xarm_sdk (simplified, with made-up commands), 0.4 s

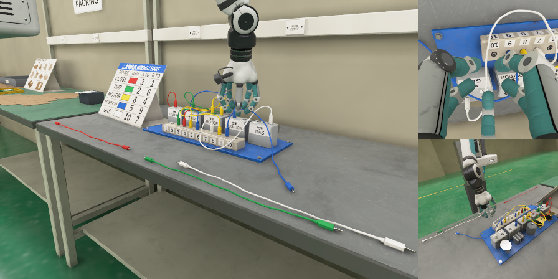R 640 -252 155, 22 14 -97, 83 50 26, 39, tips 0 -28 146, 26 -9 146, 16 21 147, -17 23 146, -26 -8 147. Camera -80 -672 302, 77 57 -29, 59 -80 2
arm.set_servo_cartesian([639.5, -252.4, 154.6, 165.1, -0.2, 121.1])
arm.set_gripper_position(211)
arm.move_thumb(0.0, -27.6, 146.2)
arm.move_index(25.9, -8.5, 146.2)
arm.move_middle(15.9, 21.5, 146.6)
arm.move_ring(-16.9, 23.1, 146.5)
arm.move_little(-25.6, -8.0, 146.9)

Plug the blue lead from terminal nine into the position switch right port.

arm.set_servo_cartesian([591.5, -342.8, 157.1, 171.6, 0.4, 123.9])
arm.move_thumb(0.0, -27.7, 146.2)
arm.move_index(26.3, -8.7, 146.2)
arm.move_middle(15.9, 21.4, 146.5)
arm.move_ring(-16.0, 22.6, 146.5)
arm.move_little(-25.4, -7.8, 147.0)
